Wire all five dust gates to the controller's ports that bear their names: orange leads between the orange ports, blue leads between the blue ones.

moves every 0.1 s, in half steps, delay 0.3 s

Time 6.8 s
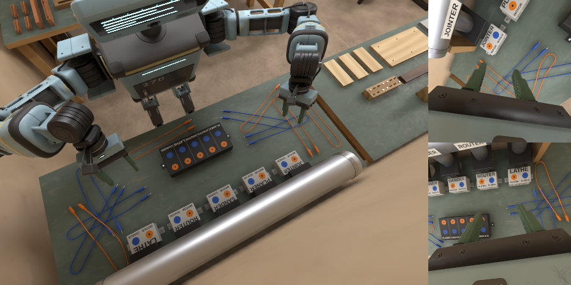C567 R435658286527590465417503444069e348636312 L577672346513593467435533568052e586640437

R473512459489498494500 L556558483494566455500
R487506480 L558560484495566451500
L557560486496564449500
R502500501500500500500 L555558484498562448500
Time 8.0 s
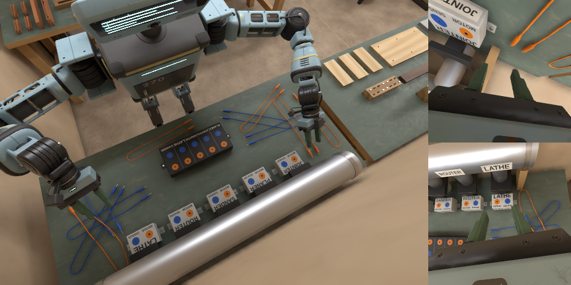C567 R422665265537579451420500440046e334645321 L613711336529566430586515549047e586654448

hold
hold
hold
L500510497499498502494
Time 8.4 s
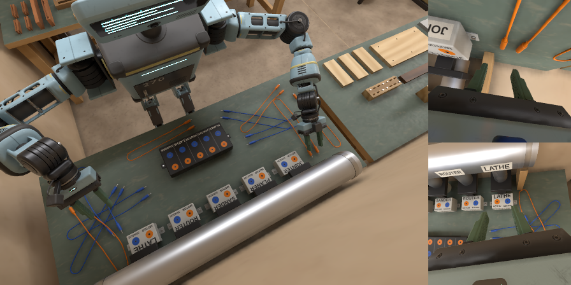C567 R422665265537579451420500440046e334645321 L617717335530562427593500538047e586656446

L499524494499498502484
L499540494500498500500
L499550492498498499500
L499550494
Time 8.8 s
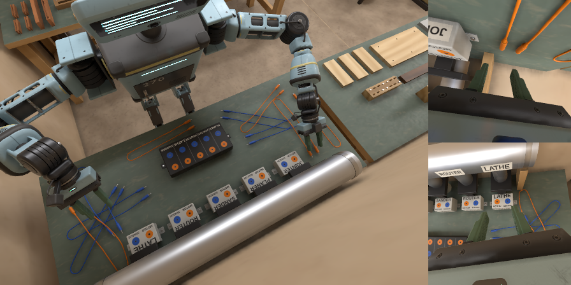C567 R422665265537579451420500440046e334645321 L617719334530561427592500539037e586656446

L500542497
L500526500
L500514500500500500497
hold
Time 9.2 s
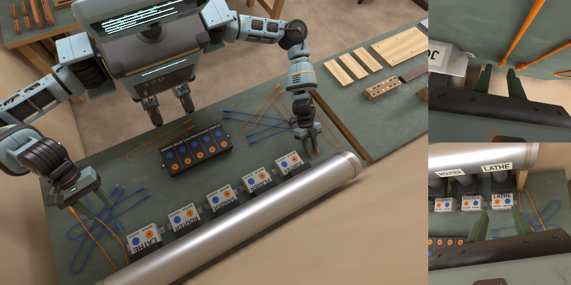C567 R422665265537579451420500440046e334645321 L617729333531561427592500540031e586661442

hold
hold
L502504501500500500472
hold
hold
